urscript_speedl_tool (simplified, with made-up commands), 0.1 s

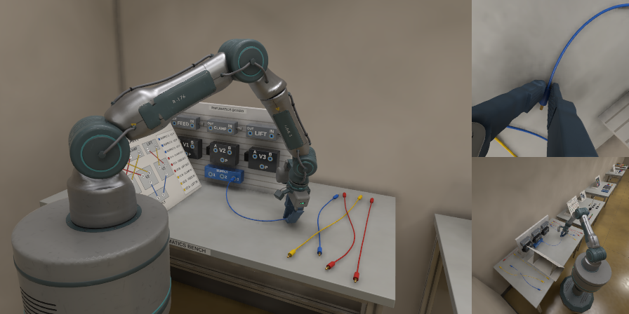R 202 576 1101, -8 95 31, -23 -33 92, 11. Base. Camera 593, 1 31 95, 100 -3 0

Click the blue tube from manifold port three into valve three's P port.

speedl(in_tool([0.044, 0.110, -0.130, 0.16, 0.07, -0.44]), a=5)
rq_move(234)
set_base([0.000, 0.000, 0.00])
